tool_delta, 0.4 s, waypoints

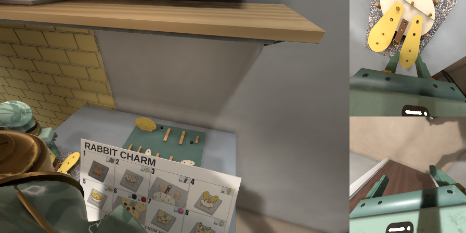R 556 549 -398, -1 100 0, -34 0 94, 110. L -483 525 372, -1 100 2, -97 0 -24, 43. Base. Head 40 41. Camera 604, 0 66 75, 100 0 0

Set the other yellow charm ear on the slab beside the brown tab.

R500500500 L502501515500500500499 B500500500 E499500
